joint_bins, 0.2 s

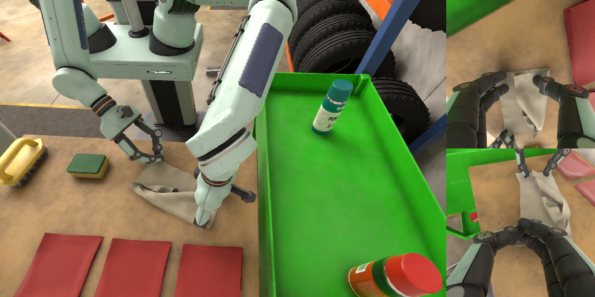R joints -61 67 -40 118 115 54 -69, 524 199 829, 31 64 -70, 91 -42 1, 0, tips 0 -3 173, 15 4 177, -15 3 175. L joints 40 58 46 75 149 -86 22, 656 378 824, -8 -12 -99, 95 -32 -4, 48, tips 0 35 176, 15 -36 178, -15 -35 178. Torso joints 492. Camera 871 433 1345, -60 -6 -80, -8 100 -2

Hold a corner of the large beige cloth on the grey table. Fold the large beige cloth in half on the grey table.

128 128 128 128 128 128 128 0 128 128 128 128 128 128 128 128 128 127 126 128 129 130 127 129 79 128 128 128 128 128 128 128 128 128 128
